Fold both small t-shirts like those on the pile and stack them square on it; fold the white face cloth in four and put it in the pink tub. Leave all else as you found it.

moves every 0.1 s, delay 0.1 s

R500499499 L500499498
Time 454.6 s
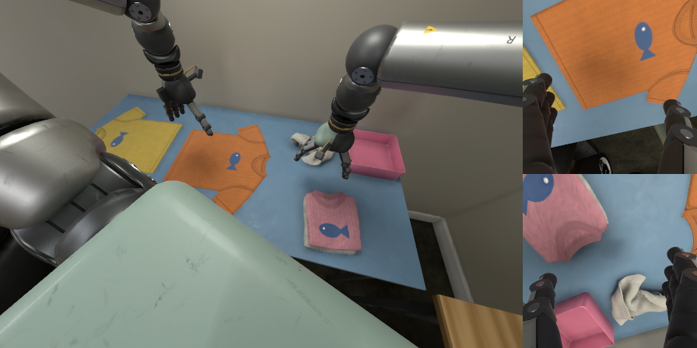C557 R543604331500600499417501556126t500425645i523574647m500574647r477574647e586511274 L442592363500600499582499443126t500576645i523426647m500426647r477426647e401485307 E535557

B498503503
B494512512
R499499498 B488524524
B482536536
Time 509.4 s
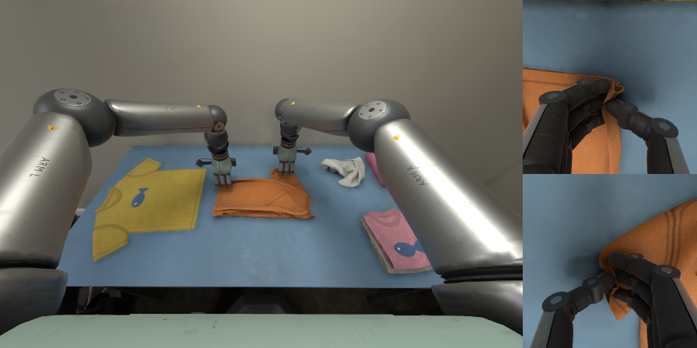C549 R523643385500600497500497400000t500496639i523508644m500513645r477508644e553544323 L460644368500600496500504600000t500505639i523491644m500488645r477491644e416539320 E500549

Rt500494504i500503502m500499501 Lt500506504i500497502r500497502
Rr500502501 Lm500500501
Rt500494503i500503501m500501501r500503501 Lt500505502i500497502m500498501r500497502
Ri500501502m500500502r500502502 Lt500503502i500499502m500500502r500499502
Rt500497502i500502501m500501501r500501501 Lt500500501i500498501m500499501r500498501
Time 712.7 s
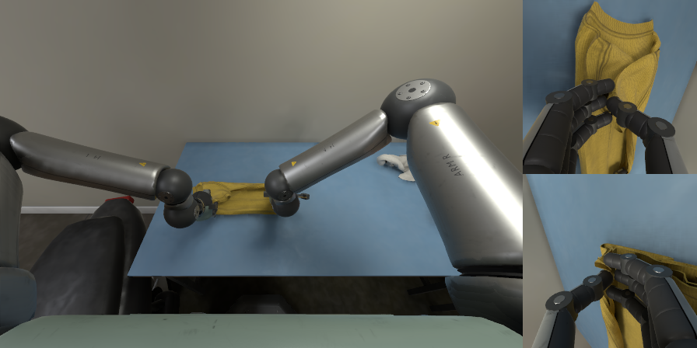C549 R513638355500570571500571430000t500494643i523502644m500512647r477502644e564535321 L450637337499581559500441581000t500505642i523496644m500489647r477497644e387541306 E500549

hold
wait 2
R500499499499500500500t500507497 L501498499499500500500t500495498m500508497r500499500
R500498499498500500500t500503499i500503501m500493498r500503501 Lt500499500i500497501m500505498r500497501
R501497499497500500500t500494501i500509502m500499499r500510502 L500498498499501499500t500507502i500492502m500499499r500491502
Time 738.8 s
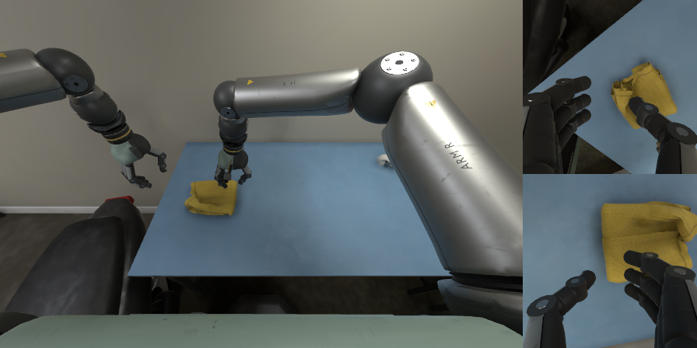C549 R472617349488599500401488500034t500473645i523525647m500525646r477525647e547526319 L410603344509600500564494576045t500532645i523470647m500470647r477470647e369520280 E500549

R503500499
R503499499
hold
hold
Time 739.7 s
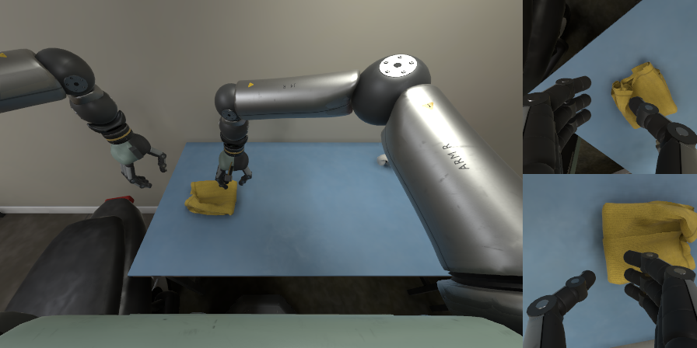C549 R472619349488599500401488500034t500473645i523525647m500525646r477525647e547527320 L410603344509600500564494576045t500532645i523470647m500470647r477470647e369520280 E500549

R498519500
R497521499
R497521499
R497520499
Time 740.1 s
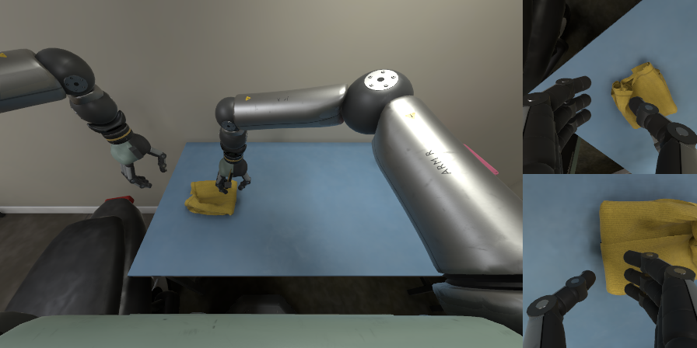C549 R471628349488599500401488500034t500473645i523525647m500525646r477525647e544532320 L410603344509600500564494576045t500532645i523470647m500470647r477470647e369520280 E500549

R497519499
R498518499e492510500
R499513500
R499510499
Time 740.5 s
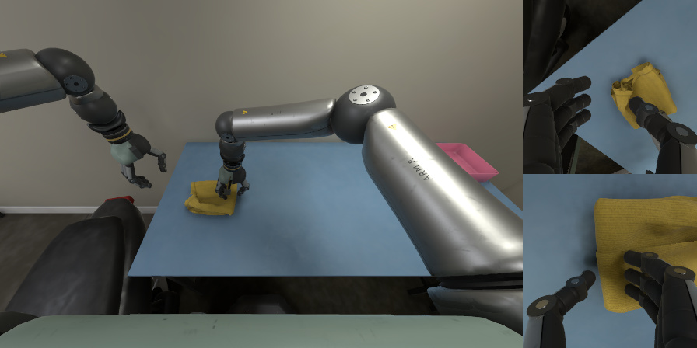C549 R469637349488599500401488500034t500473645i523525647m500525646r477525647e542538321 L411603344509600500564494576045t500532645i523470647m500470647r477470647e369520280 E500549

hold
R501501499
hold
hold
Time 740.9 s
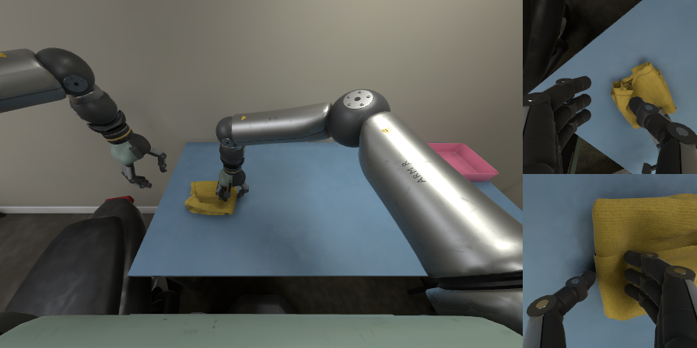C549 R468639349488599500401488500034t500473645i523525647m500525646r477525647e541539321 L411603344509600500564494576045t500532645i523470647m500470647r477470647e369520280 E500549

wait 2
R500500499
hold
R501500499i500501500
R501501499
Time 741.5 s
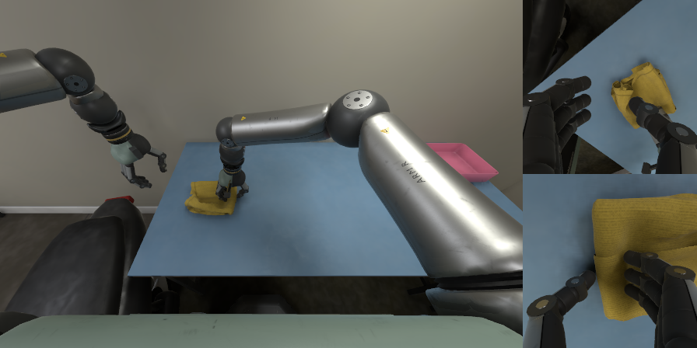C549 R468640349488599500401488500034t500473645i523525646m500525646r477525647e541539321 L411603344509600500564494576045t500532645i523470647m500470647r477470647e369520280 E500549

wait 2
R501500499
Rr500501499
R501501499
hold
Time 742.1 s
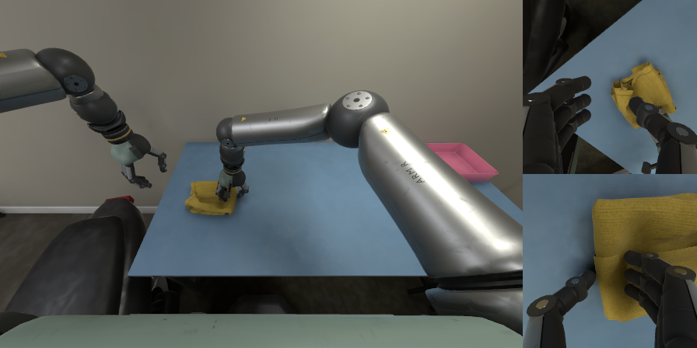C549 R468640349488599500401488500034t500473645i523525646m500525646r477525646e541540321 L410603344509600500564494576045t500532645i523470647m500470647r477470647e369520280 E500549

hold
Ri500501501r500501501
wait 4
R501501499
Rr500500501
hold
R500501499
hold
hold
Ri500501500
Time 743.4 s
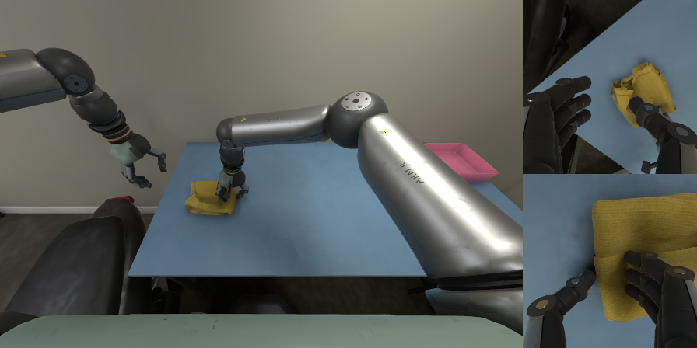C549 R468640349488599500401488500034t500473645i523525647m500525646r477525647e541540321 L410603344509600500564494576045t500532645i523470647m500470647r477470647e369520280 E500549

R501502499t500503500i500497500m500497500r500497500
Rt500503499i500498499m500499500r500498499
R501501499t500508498i500496499m500497499r500496499
Rt500502500i500498500m500498500r500498500
Rt500504499r500498500
Rt500508498i500496499m500496499r500495499
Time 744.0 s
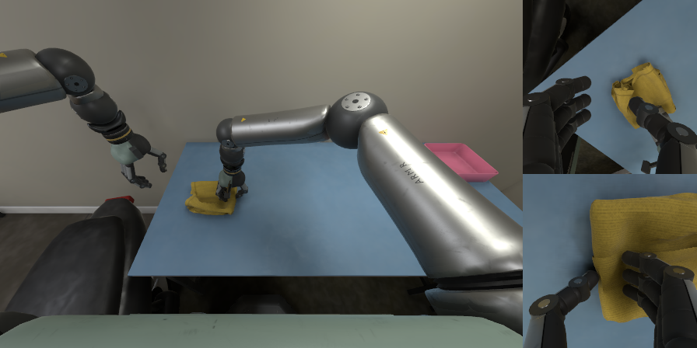C549 R468641349487599500401487500026t500478644i523522646m500522646r477522646e541540321 L411603344509600500564494576045t500532645i523470647m500470647r477470647e369520280 E500549

R502502499t500510497i500494499m500495499r500494499
Rt500507498i500495499r500495499
Rt500508497i500494499m500495499r500494499
Rt500507498i500494499m500495499r500494499
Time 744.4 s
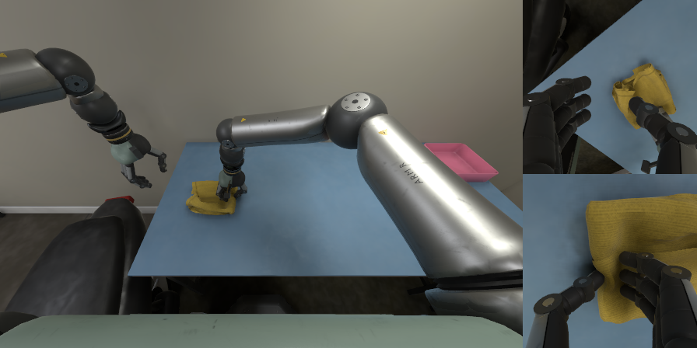C549 R468641349487599500401487500015t500485642i523519645m500518645r477518646e540540321 L411603344509600500564494576045t500532645i523470647m500470647r477470647e369520280 E500549

Rt500507498i500494499m500495499r500494499
Rt500506498i500495499m500495499r500495499
R503502498i500495499r500495499
Rt500504499m500496500
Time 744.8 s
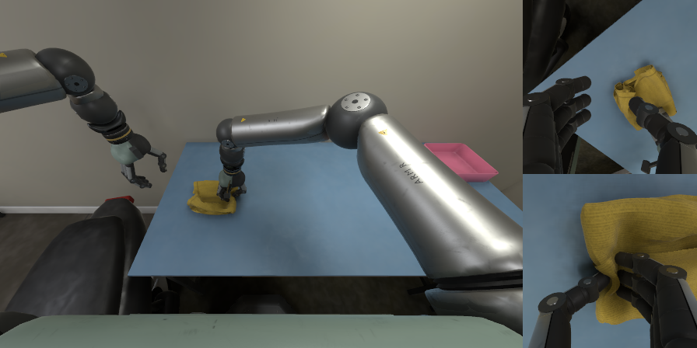C549 R468641349487599500401487500004t500491640i523514644m500514644r477513645e540540321 L411603344509600500564494576045t500532645i523470647m500470647r477470647e369520280 E500549

Rt500504499i500496500r500496500
hold
R502502499t500505499i500496500m500495499r500496500
Rr500496499
Rt500506498i500496499
Ri500496499m500494498r500496499
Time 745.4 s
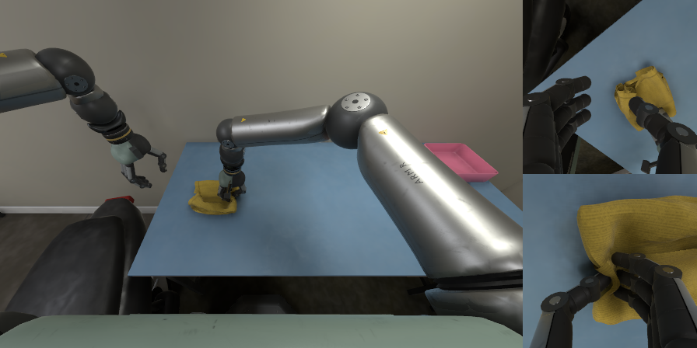C549 R468641349487599500401487500002t500493641i523510644m500513646r477509644e541540321 L411603344509600500564494576045t500532645i523470647m500470647r477470647e369520280 E500549

Ri500496499
hold
Rt500506497
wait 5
R501497499500500501500
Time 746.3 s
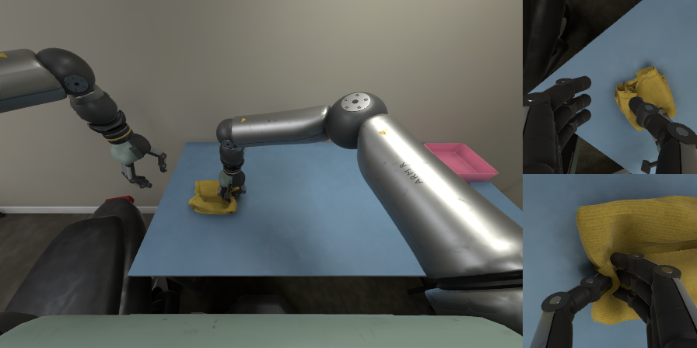C549 R468641349487599500401487500002t500493641i523510644m500513645r477509644e541540321 L411603344509600500564494576045t500532645i523470647m500470647r477470647e369520280 E500549

R501494498501501502500
R500491498501501503500
R498487499500500503500m500493498
R497484499500500502500i500497500
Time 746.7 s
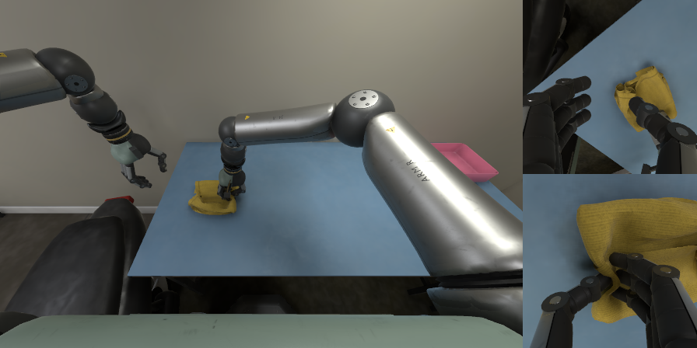C549 R467638349484599501401484500002t500493641i523508644m500513646r477507644e543540321 L411603344509600500564494576045t500532645i523470647m500470647r477470647e369520280 E500549

R497483499500500502500t500507498r500498500
R496482499500500503500
R497482499500500503500
R496481499500500503500t500508497i500497499m500491498r500497499
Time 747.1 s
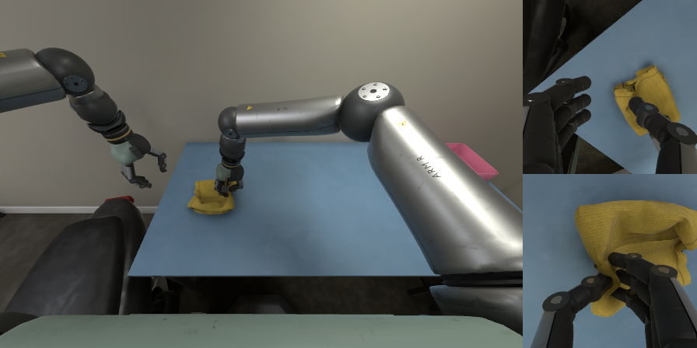C549 R465631349481598501402481500002t500494642i523507645m500513646r477507644e545537321 L411603344509600500564494576045t500532645i523470647m500470647r477470647e369520280 E500549

R495481499500500504500
R494481499500500504500i500497499m500490497 L501499499
R493480499500500504500t500508496i500497499r500497499
R493479499500500504500i500497499
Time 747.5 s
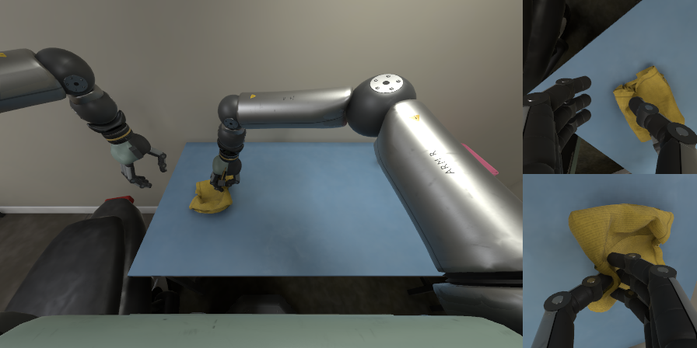C549 R463623349475597501403475500002t500494642i523506644m500513647r477505644e548533321 L410603344509600500564494576045t500532645i523470647m500470647r477470647e369520280 E500549

R492478499500500504500e500490498
R493478499500500504500
R494477499500500504500m500489496r500499500
R497477499500500504500
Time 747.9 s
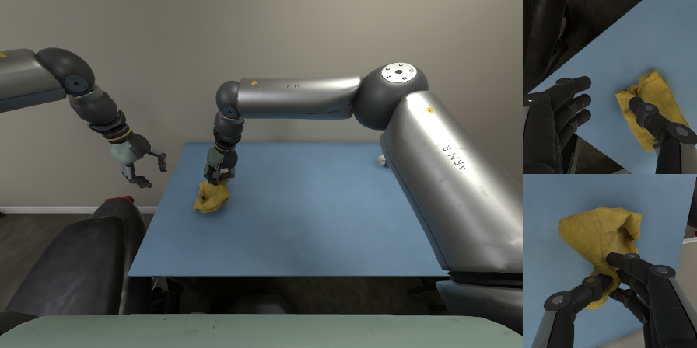C549 R459614349470595500405470500002t500494642i523505644m500513647r477503644e549529320 L411603344509600500564494576045t500532645i523470647m500470647r477470647e369520280 E500549

R499478498500500503500
R500476499500500502500t500509496
R500474499500500502500
R500472499
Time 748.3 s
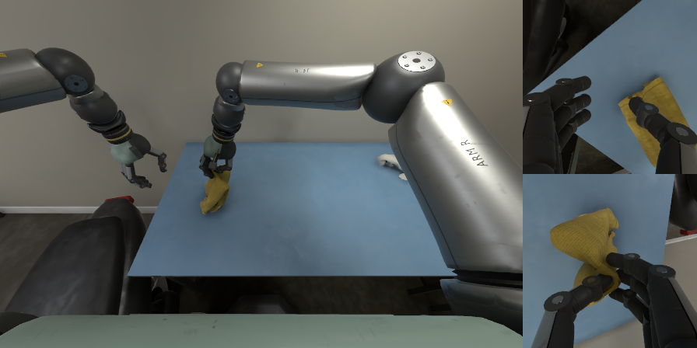C549 R458603349466594501406466501001t500494642i523505644m500514647r477503644e551526319 L410603344509600500564494576045t500532645i523470647m500470647r477470647e369520280 E500549

R501473498500500501500
R501473499i500497499
R502475499500500501500e500486495
R501479499500500502500
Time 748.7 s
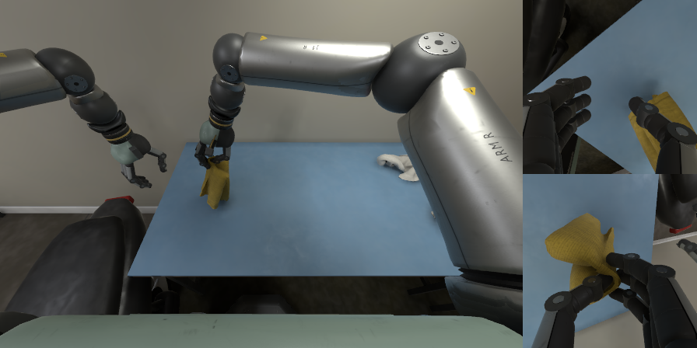C549 R458592349464593501407464501001t500494642i523505644m500514647r477503644e552520318 L410603344509600500564494576045t500532645i523470647m500470647r477470647e369520280 E500549

R501485498
R502492499r500498500
hold
R501499499
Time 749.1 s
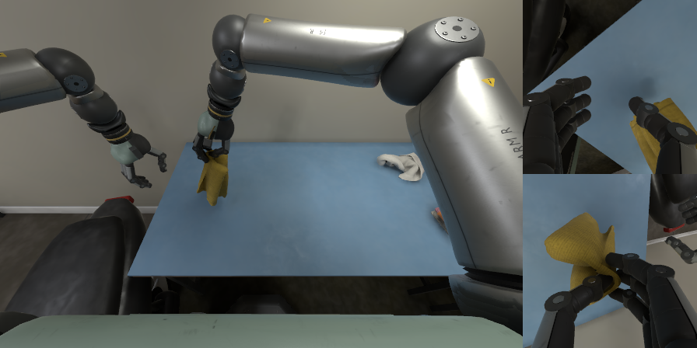C549 R458587349463593501407463501001t500494642i523505644m500514647r477503644e553517317 L410603344509600500564494576045t500532645i523470647m500470647r477470647e369520280 E500549

hold
hold
hold
hold
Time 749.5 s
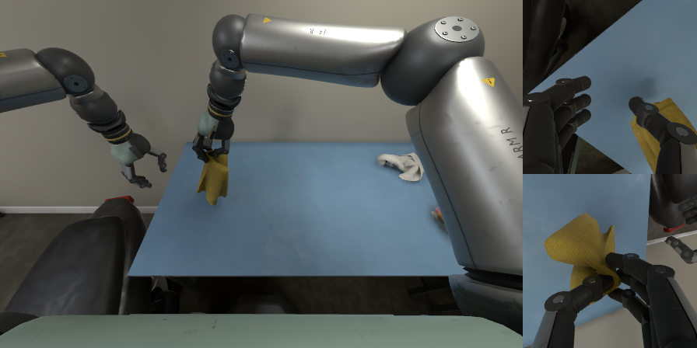C549 R458587349463593500407463501001t500494642i523504644m500514647r477502644e553517317 L410603344509600500564494576045t500532645i523470647m500470647r477470647e369520280 E500549

hold
hold
hold
hold
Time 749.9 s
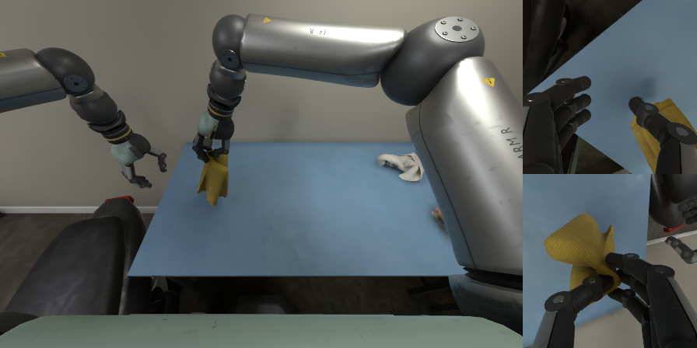C549 R458587349463593500407463501001t500494642i523504644m500514647r477502644e553517317 L410603344509600500564494576045t500532645i523470647m500470647r477470647e369520280 E500549

hold
hold
hold
hold
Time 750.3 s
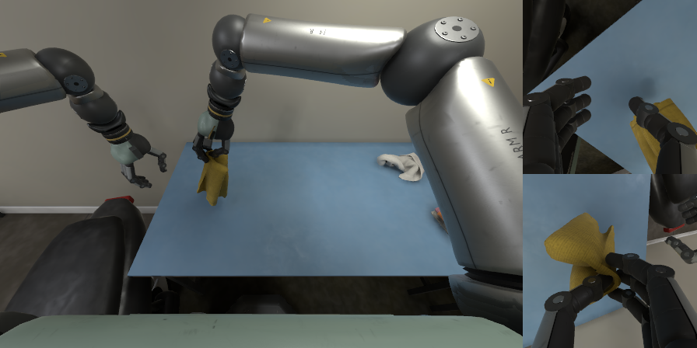C549 R458587349463593500407463501001t500494642i523504644m500514647r477502644e553517317 L410603344509600500564494576045t500532645i523470647m500470647r477470647e369520280 E500549

hold
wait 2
R502499499501499500500
R504498500503496499500
R508496502505492498500
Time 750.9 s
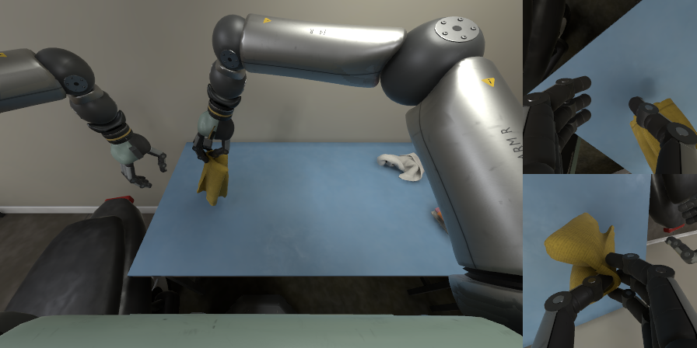C549 R458587349463593501407463500001t500494642i523504644m500514647r477502644e553516317 L410603344509600500564494576045t500532645i523470647m500470647r477470647e369520280 E500549

R511495503505491498500
R513495503505491497500
R515496504506491497500
R517495506506491497500 L501499499500499500500i500499500m500499500r500499500
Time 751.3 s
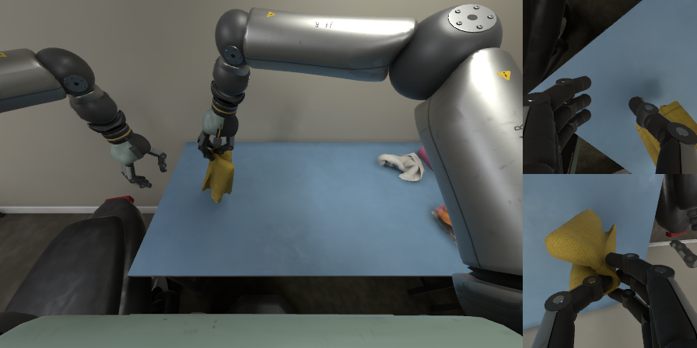C549 R462585351466594503407467486001t500494642i523504644m500514647r477502644e555513315 L410603344509600500564494576045t500532645i523470647m500470647r477470647e369520280 E500549

R519494507506491497500 L502499499500497500500
R520493507506490497500m500488496 L504499500500496500500t500501500
R521492507506490497500 L506500500500496500500i500499500m500499500
R522493507505491497500 L508500501499496500500i500499500m500499500r500499500
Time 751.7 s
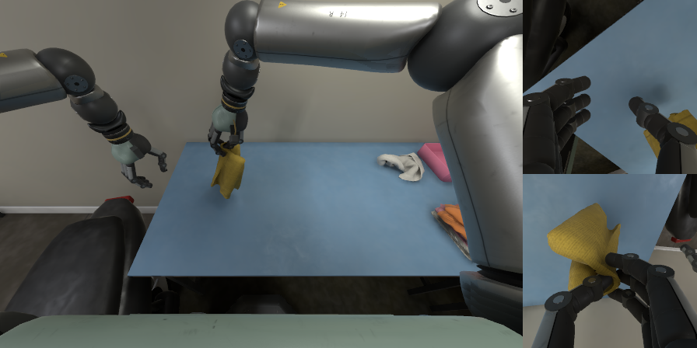C549 R469583354470595507409473469001t500495642i523504644m500514647r477502644e559510314 L411603344509600500561494579046t500533645i523469647m500469647r477469647e369520280 E500549

R523493508505491497500t500509496e511490494 L510500501499495499500t500501500
R523493509506490497500e511490494 L512500502500495499500t500501500i500499500m500499500r500499500
R524493509506491497500e512492494 L514501502500495500500t500502500i500498500m500498500r500498500
R524493508506491497500 L516501503499495500500i500499500m500499500r500499500
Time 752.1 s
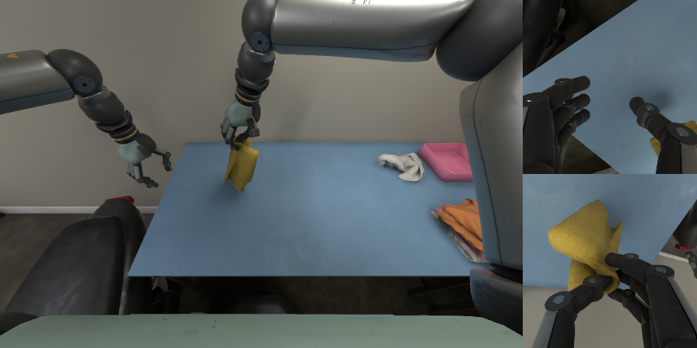C549 R479581358472596511413480454001t500495642i523504644m500514647r477502644e564506311 L415604345510599500556494583047t500533645i523468647m500468647r477468647e371520282 E500549

R523493508506491498500 L518501504499495499500i500498500m500498500r500498500
R523493509506491497500 L520502504500495499500i500499500m500499500
R523494509506491497500i500498500 L521503504500495500500t500502500i500498500m500498500
R522494508506490497500r500499499 L522502505500496500500m500499500r500499500
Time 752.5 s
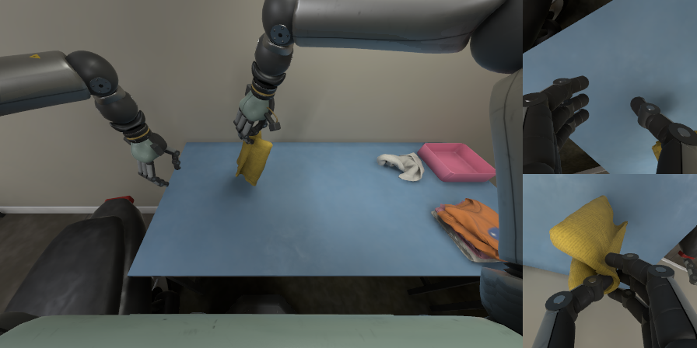C549 R489578363474595515420488441001t500495643i523504644m500514647r477502644e570503308 L422605347511599499549495587050t500535645i523467647m500467647r477467647e374520287 E500549

R521495508505490497500 L523502505500496499500m500498500r500498500
R520495508506491497500i500498499 L525502505500495499500i500499500m500499500
R519496508507492496500 L525503505499495499500t500502500i500499500m500498500
R518496508507492494500i500498499r500499500 L525503506499495500500
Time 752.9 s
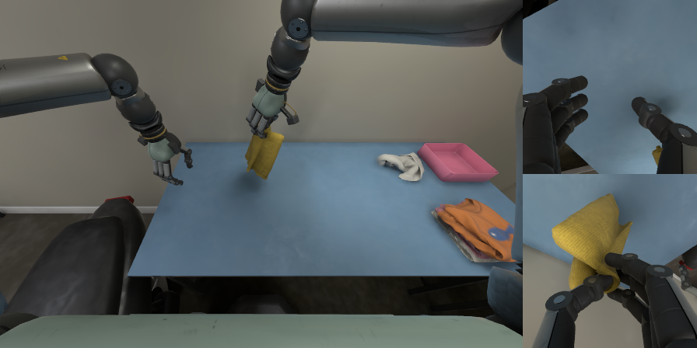C549 R498576367476595520429497429001t500495642i523504645m500514647r477502644e575501306 L432607350512599500543495590053t500536645i523466646m500465647r477465647e379520292 E500549

R518496508507492494500 L526503507500495500500t500502500i500498500r500499500e518498516
R518496508507493494500 L527503506500495499500m500499500e518498515
R520496509507493494500t500509496 L528503506500495499500t500502500i500498500m500499500r500498500
R520496509508493494500e503493493 L527503506500496499500
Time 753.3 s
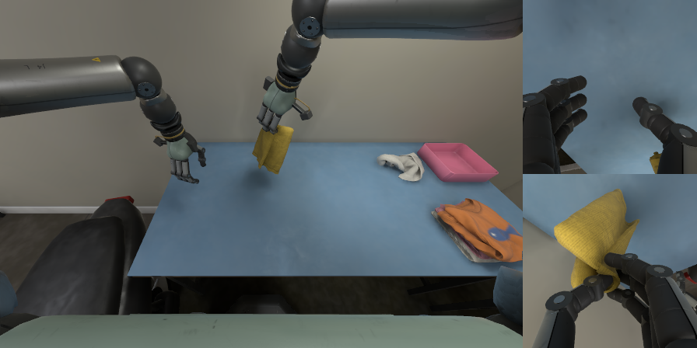C549 R505575372481594527439511422001t500495642i523503644m500514647r477502644e577498303 L443609353512599499536496593056t500537645i523464646m500464647r477465647e386519299 E500549

R520496510508492494500m500487496 L528503506499496499500t500502500i500498500m500498500r500498500
R520496510508492493500 L528503506499495499500
R520496510507492493500t500509495i500498499 L527503506500495500500m500498500r500498500
R520496510507493494500 L527503506500495500500t500502500i500499500
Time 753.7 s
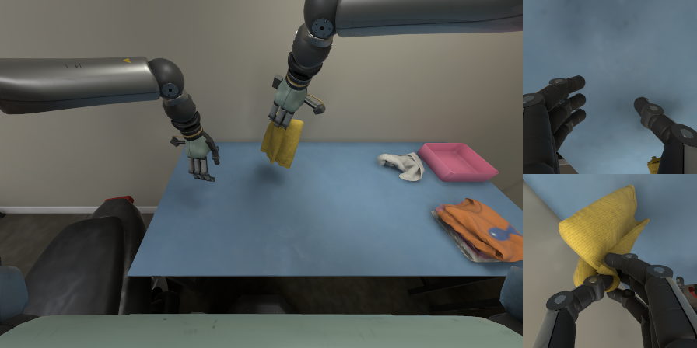C549 R514573377486592536450525417000t500495643i523503644m500514648r477502644e580495300 L455610356514599499529497596058t500539645i523463646m500463647r477463647e394521305 E500549

R519496509508493494500 L527503506500495499500i500499500
R519497509508493494500 L526503506500495499500i500498500m500499500r500499500
R518497509508492494500 L525503506500496499500m500498500r500499500
R519497510507492494500 L524503506500496499500t500502500r500498500
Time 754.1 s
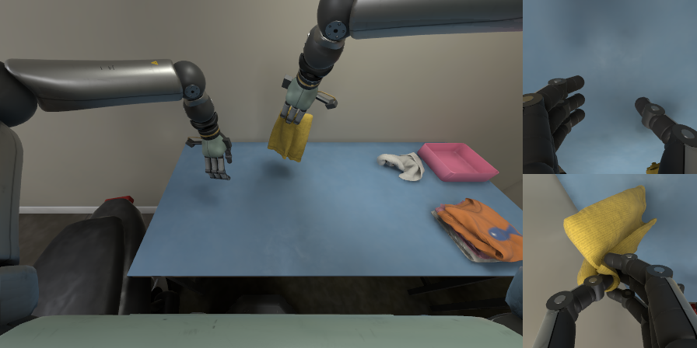C549 R522572382490589545462539416000t500495643i523503644m500513648r477502644e583494298 L467612359514599499522498598061t500540645i523462646m500462647r477462647e403522311 E500549

R517497509507493494500 L522502505500495500500i500499500m500498500
R516497508508493493500 L522503504499495500500i500499500
R516497508508492493500 L521502504499495499500i500498500r500499500
R514497507507492494500 L519502504500495499500t500502500m500498500r500498500
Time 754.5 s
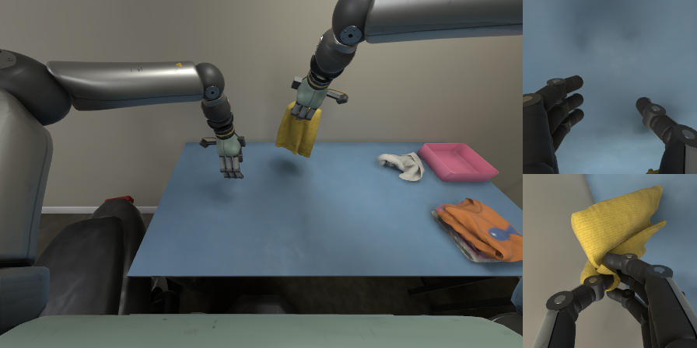C549 R530571387493584554477551417000t500496643i523503644m500513648r477502644e588494296 L477614362515599499515499599064t500541645i523460646m500460647r477460647e411524315 E500549

R513498506507493494500 L517502504500495499500e516501505
R512498506508493494500e513509501 L516502503500495499500i500499500
R511498505508492494500e517515503 L514501503500496500500i500499500r500499500
R511498505508492494500e516515502 L513501502500496500500t500502500i500498500m500499500r500499500
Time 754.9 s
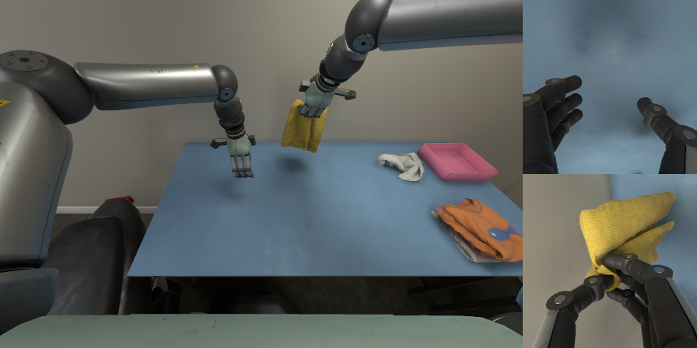C549 R536570390494578562492561422000t500496643i523503644m500513648r477502644e593496294 L485615364516599500507499600066t500543645i523459646m500459647r477459647e418525317 E500549

R508498504507493494500e512511501 L510501502500495499500m500498500
R506498502507493494500e511511501 L507500501499495499500r500499500
R502499500505496496500e507508501 L503500500m500499500r500499500
hold
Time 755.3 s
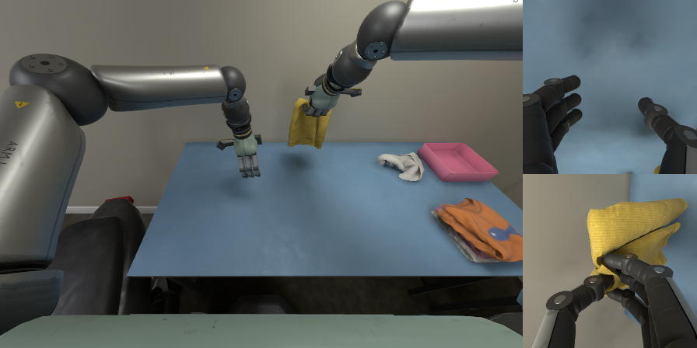C549 R540570393493572569506570428000t500496643i523503644m500513648r477502644e599501294 L490616365517599500500500600069t500544645i523458646m500457647r477458647e422526318 E500549

hold
R499498499500500500500
hold
hold
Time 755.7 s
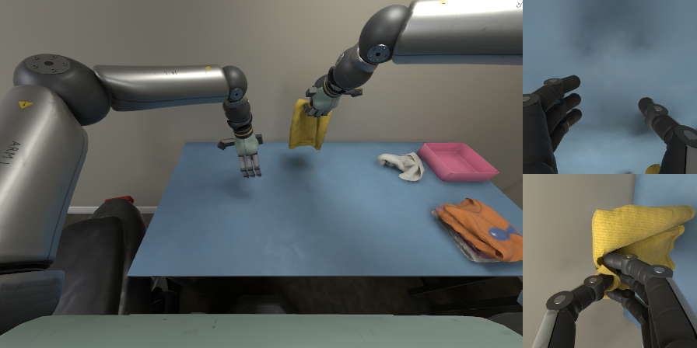C549 R540570393493571570508571430000t500496643i523503644m500513648r477502644e600501294 L490616365517599500500500600070t500544645i523457646m500457647r477458647e422526318 E500549

hold
R498498499 L498499498
hold
L499499499
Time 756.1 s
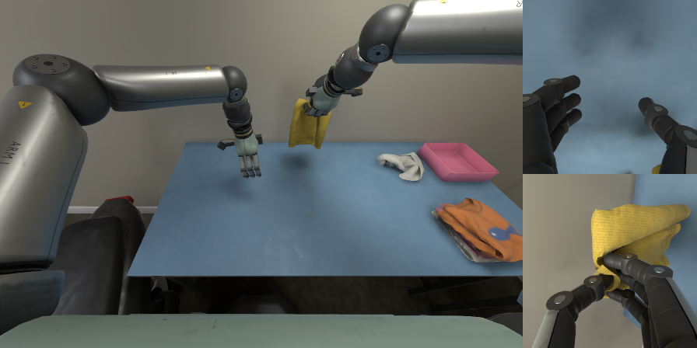C549 R540570393493571570508571430000t500496643i523503644m500513648r477502644e600501294 L490616365517599500500500600070t500544645i523457646m500457647r477458647e422526318 E500549

hold
hold
hold
hold
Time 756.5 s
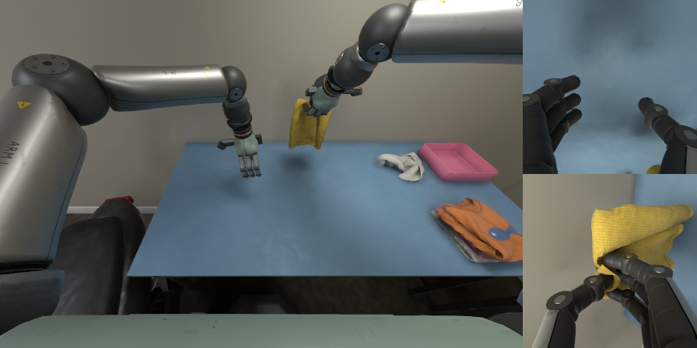C549 R540570393493571570508571430000t500496643i523503644m500513648r477502644e600501294 L490616365517599500500500600070t500544645i523457646m500457647r477458647e422526318 E500549

hold
hold
hold
hold
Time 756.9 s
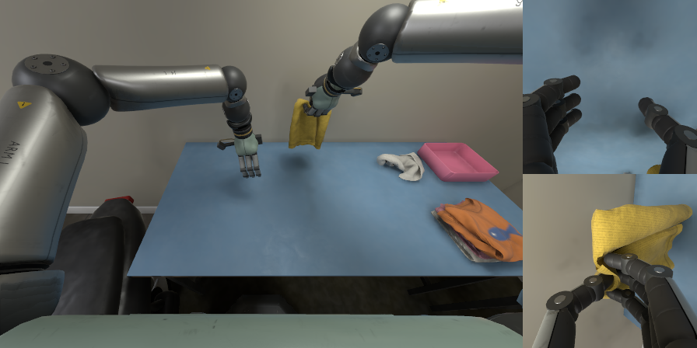C549 R540570393493571570508571430000t500496643i523503644m500513648r477502644e600501294 L490616365517599500500500600070t500544645i523457646m500457647r477458647e422526318 E500549

hold
hold
hold
hold
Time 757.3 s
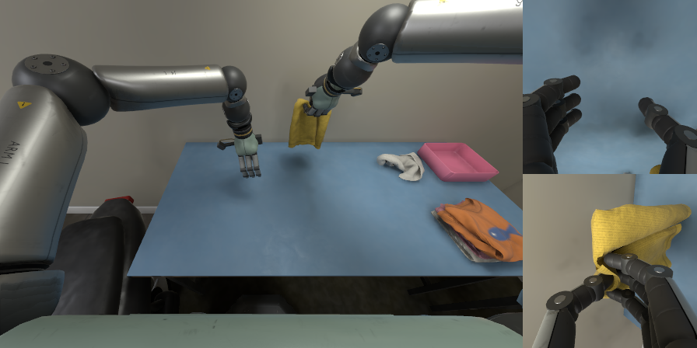C549 R540570393493571570508571430000t500496643i523503644m500513648r477501644e600501294 L490616365517599500500500600070t500544645i523457646m500457647r477458647e422526318 E500549

hold
hold
hold
hold
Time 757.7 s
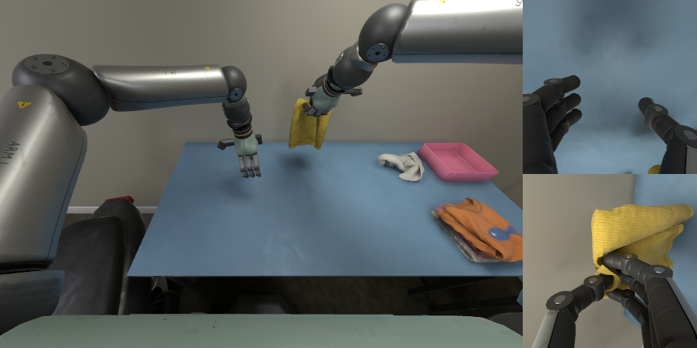C549 R540570393493571570508571430000t500496643i523503644m500513648r477502644e600501294 L490616365517599500500500600070t500544645i523457646m500457647r477458647e422526318 E500549

hold
hold
hold
hold
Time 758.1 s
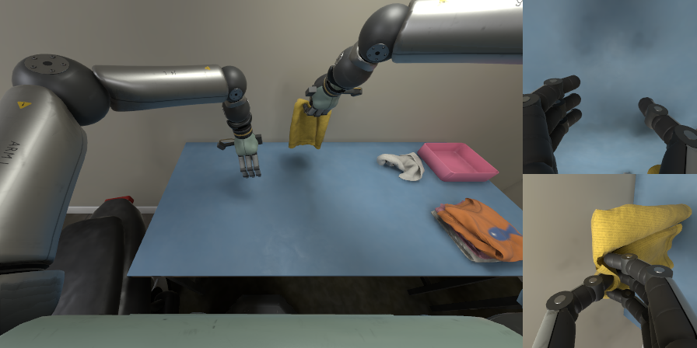C549 R540570393493571570508571430000t500496643i523503644m500513648r477502644e600501294 L490616365517599500500500600070t500544645i523457646m500457647r477458647e422526318 E500549

hold
B499498500
B498494500
R500499498 B495487500
B492479500
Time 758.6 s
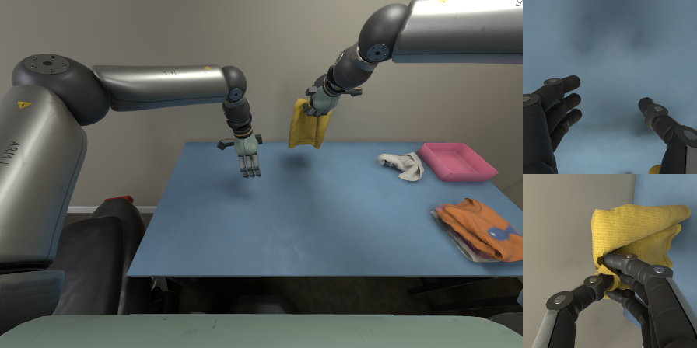C549 R540570393493571570508571430000t500496643i523503644m500513648r477501644e600501294 L490616365517599499500501600070t500544645i523457646m500457647r477458647e423526318 E500549

B489472500
B487466500
B485461500
B483455501
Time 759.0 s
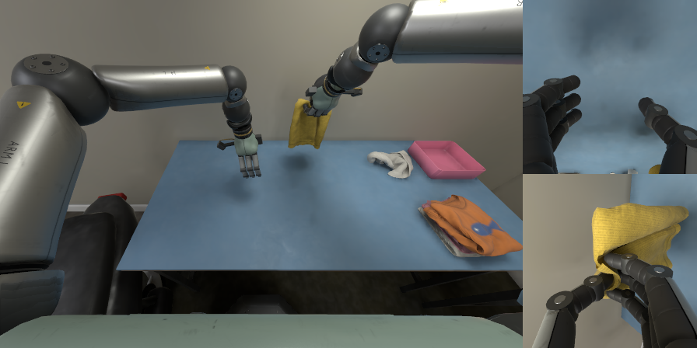C549 R540570393493571570508571430000t500496643i523503644m500513648r477501644e600501294 L490616365517599500500500600070t500544645i523457646m500457647r477458647e422526318 E500549

B481450501
B480446500
B478442500
B477439500
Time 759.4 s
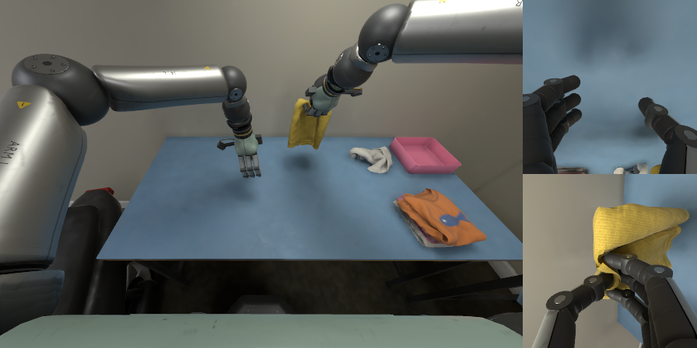C549 R540570393493571570508571430000t500496643i523503644m500513648r477501644e600501294 L490616365517599500500501600070t500544645i523457646m500457647r477458647e423526318 E500549

B476437500
B475435501
B475434501
B475433500
